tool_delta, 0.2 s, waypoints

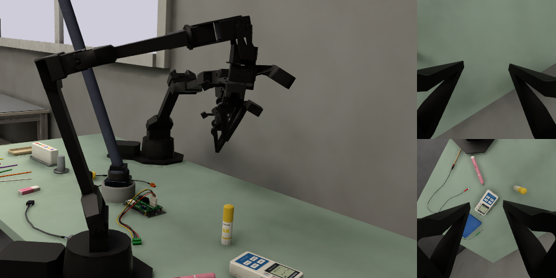R 47 179 862, -6 100 -1, -1 1 100, 48. L 48 304 1279, -4 100 4, 2 -3 100, 66. Camera 483, 1 22 98, 100 -6 0

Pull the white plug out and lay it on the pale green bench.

R512532510504508494490 L495512500499501500500
